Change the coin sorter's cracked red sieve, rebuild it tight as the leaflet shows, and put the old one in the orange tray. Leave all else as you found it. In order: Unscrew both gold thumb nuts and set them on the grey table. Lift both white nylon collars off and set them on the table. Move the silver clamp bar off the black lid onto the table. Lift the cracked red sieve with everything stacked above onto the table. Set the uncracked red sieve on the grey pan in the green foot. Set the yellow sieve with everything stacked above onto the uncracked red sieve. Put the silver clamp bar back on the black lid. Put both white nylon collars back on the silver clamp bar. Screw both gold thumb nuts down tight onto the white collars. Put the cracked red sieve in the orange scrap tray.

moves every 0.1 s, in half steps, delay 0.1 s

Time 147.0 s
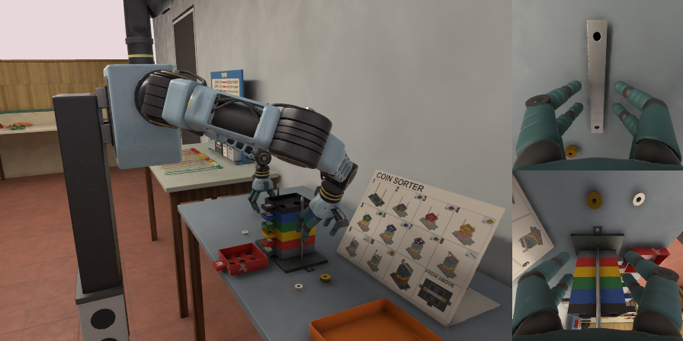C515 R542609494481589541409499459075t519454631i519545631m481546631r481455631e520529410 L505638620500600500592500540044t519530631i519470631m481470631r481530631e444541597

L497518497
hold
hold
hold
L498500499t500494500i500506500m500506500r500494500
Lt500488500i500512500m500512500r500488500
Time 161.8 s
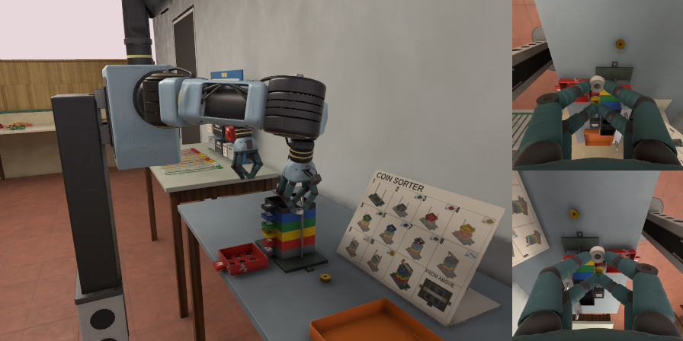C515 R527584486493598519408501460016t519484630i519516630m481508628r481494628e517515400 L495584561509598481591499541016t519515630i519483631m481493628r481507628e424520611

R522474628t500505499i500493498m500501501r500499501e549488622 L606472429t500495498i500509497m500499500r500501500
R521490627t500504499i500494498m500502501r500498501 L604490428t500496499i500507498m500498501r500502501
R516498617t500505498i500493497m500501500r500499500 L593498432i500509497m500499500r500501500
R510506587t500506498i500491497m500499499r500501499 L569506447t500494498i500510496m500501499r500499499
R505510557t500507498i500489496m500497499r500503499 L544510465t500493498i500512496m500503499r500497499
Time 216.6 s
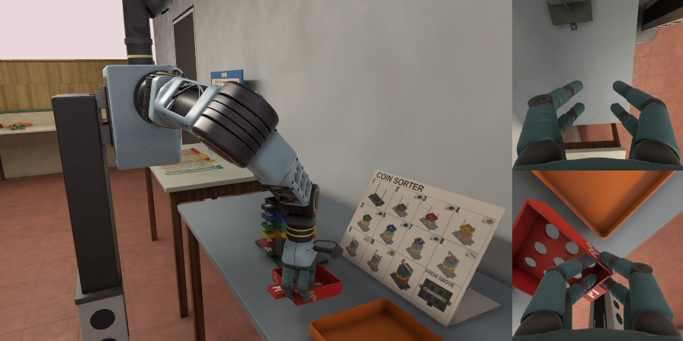C515 R525619431499600501463500407001t518492629i519509630m481509630r481491630e494519378 L480572584501600500405500469040t519528631i519472632m481472631r481528631e409511613

R615502408
R615502408
R614502410
R605502415
R591502427e540504528
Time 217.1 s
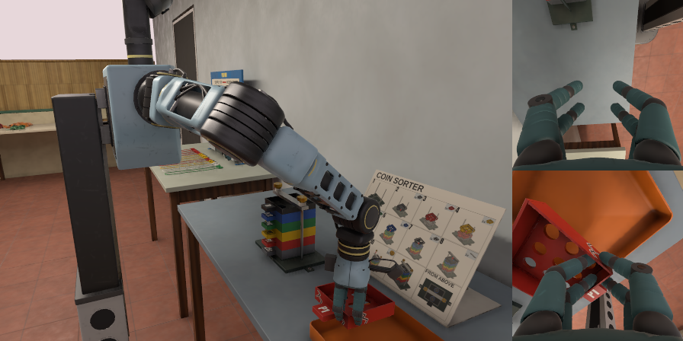C515 R549620412499600501463500407001t518492629i519509630m481509630r481491630e497519379 L481572584501600500405501469040t519528631i519472632m481472631r481528631e409511613

R569500443
R544498465
R521496481
R507498494
R501498498
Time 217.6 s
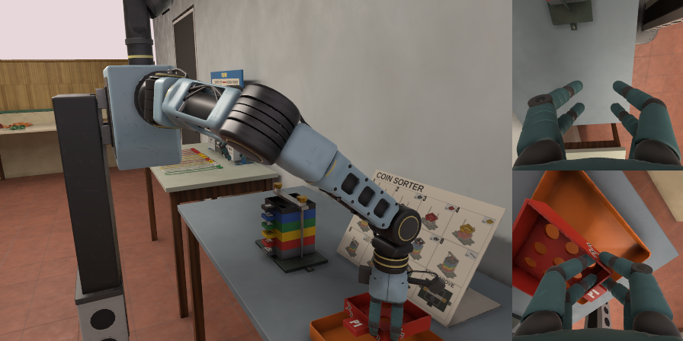C515 R561621403499600501463500407001t518492629i519509630m481509630r481491630e502519384 L481572584500600500405500469040t519528631i519472632m481472631r481528631e409511613

hold
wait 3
R495496502
hold
hold
R497498503
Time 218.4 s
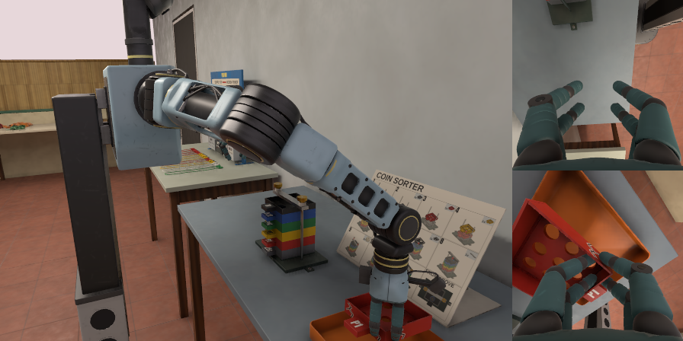C515 R561621403500600500463500407001t518492629i519509630m481509630r481491630e502519384 L481572584500600500405500469040t519528631i519472632m481472631r481528631e409511613

Rt501522487i499466475m499466476r499535474
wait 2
R501518503503502499500i499466475m499466475r499535473
R503542503i499466475m499466475r499535473
R504564502505504498500i499466475m499466475r499535473
R501574503505504498500i499466475m499466475r499535473
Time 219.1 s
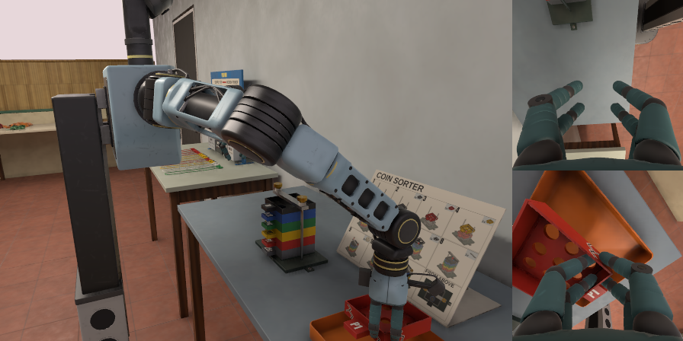C515 R561623403500600501463501407001t518492629i519509630m481509630r481491630e504520385 L480572584501600500405501469040t519528631i519472632m481472631r481528631e409511613

R500562500i499466475m499466475r499535473
R497548501i499466475m499466475r499535473
R497532501i499466475m499466475r499535473
R497524501t501517491i499473483m499473483r499528482
Rt500506497i500490495m500490495r500510495
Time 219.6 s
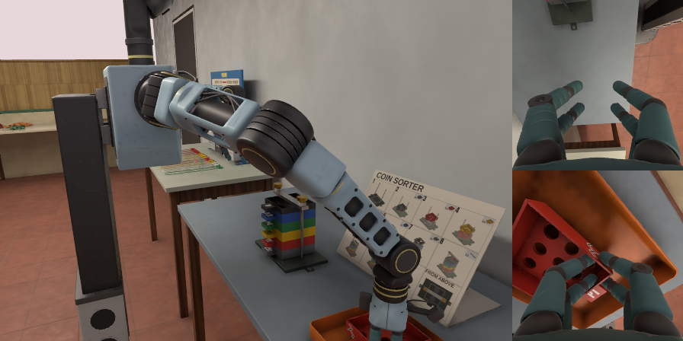C515 R562636404500600503461503408001t518492629i519509630m481509630r481491630e508526391 L481572584500600500405500469040t519528631i519472632m481472631r481528631e409511613

Rt500499500i500501500m500501500r500499500
R497500501t500497500i500503500m500503500r500497500
Rt500495500i500505500m500504500r500495500
Rt501490500i500510500m500510500r500490500
Rt501488501i500511501m500511501r500489501
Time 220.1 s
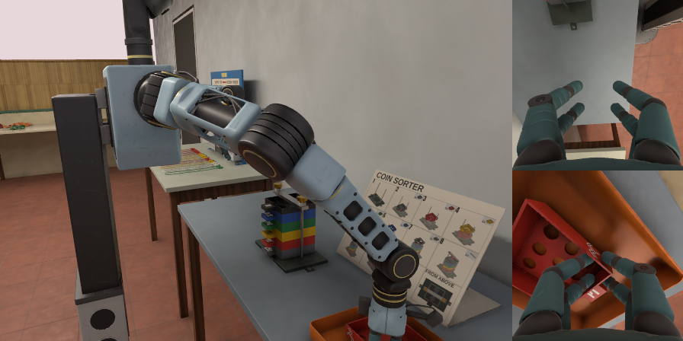C515 R562637404501600503461503408010t518488630i519514630m481513630r481487630e509527392 L480572584501600500405500469040t519528631i519472632m481472631r481528631e409511613

Rt501493501i500507501m500508501r500492501
Ri500502501m500503501r500497501
R498490499
R498476499
R498456499
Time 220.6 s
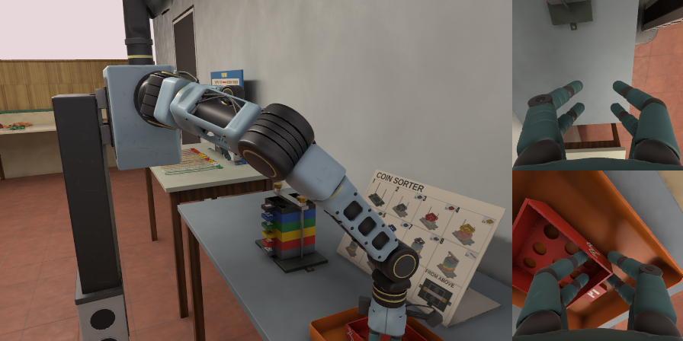C515 R562637404501600503461503408026t519479631i519521631m481521631r481479631e508527392 L480572584500600500405500469040t519528631i519472632m481472631r481528631e409511613

R497440501
R492416499
R485392494
R467378485t500491500i500509500m500509500r500491500
R447374477
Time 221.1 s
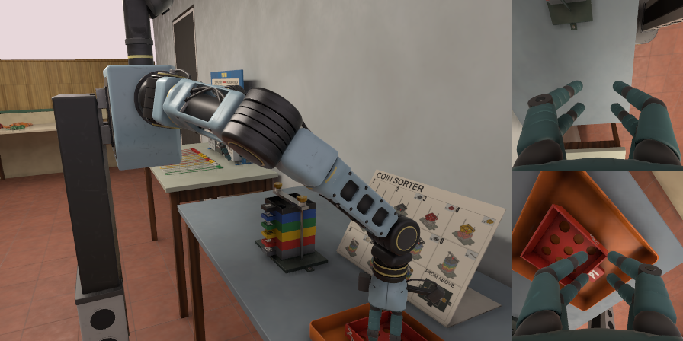C515 R561622403501600503461503408026t519479631i519521631m481521631r481479631e503521385 L481572584500600500405500469040t519528631i519472632m481472631r481528631e409511613

R433386473t500492500
R431402472i500504500m500504500
R444428478
R463454484
R482478492
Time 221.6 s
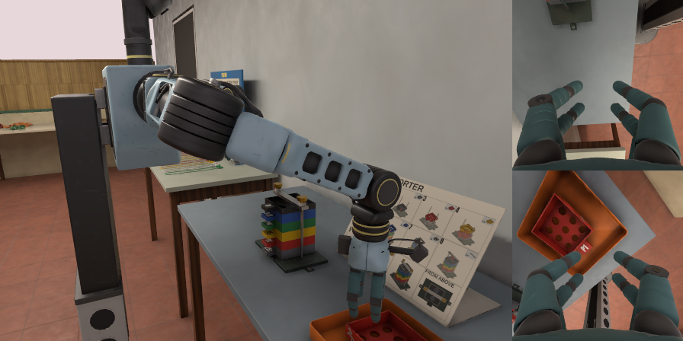C515 R549602398502600503461504408044t519470631i519530631m481530631r481470631e484516372 L480572584501600500405500469040t519528631i519472632m481472631r481528631e409511613

hold
hold
hold
R496498500
hold
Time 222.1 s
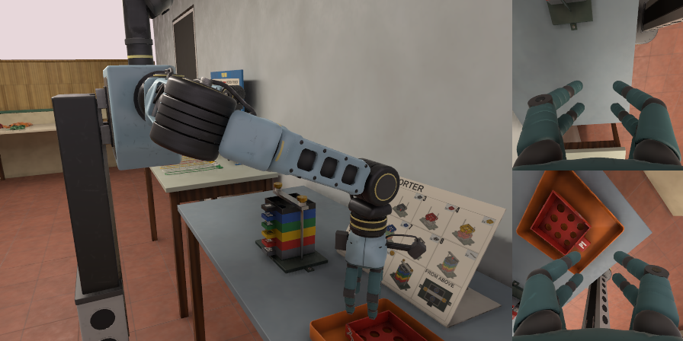C515 R548600398501600503461503408044t519470631i519530631m481530631r481470631e481515371 L481572584500600500405500469040t519528631i519472632m481472631r481528631e410511613

hold
hold
hold
hold
hold
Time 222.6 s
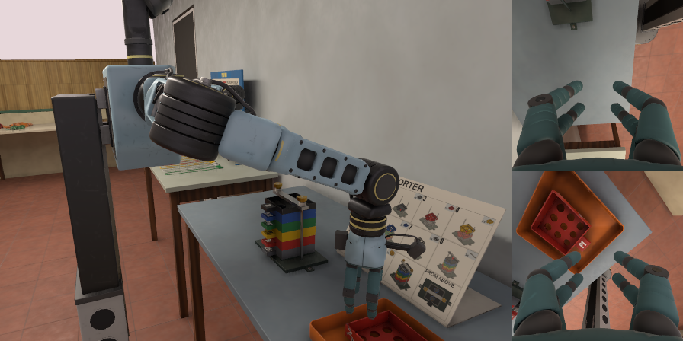C515 R548600398501600503461503408044t519470631i519530631m481530631r481470631e481515371 L481572584500600500405500469040t519528631i519472632m481472631r481528631e409511613

hold
hold
hold
hold
hold
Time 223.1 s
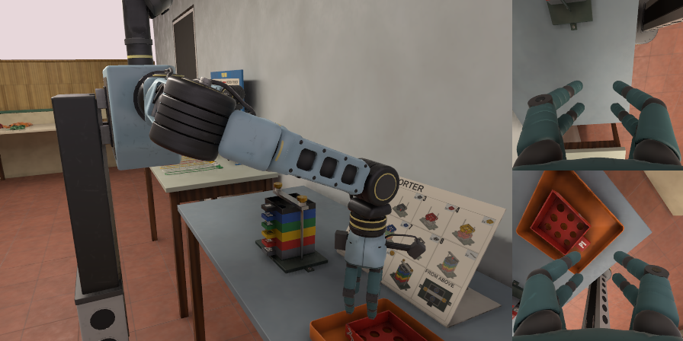C515 R548600398501600503461503408044t519470631i519530631m481530631r481470631e481515371 L480572584500600500405500469040t519528631i519472632m481472631r481528631e409511613

done
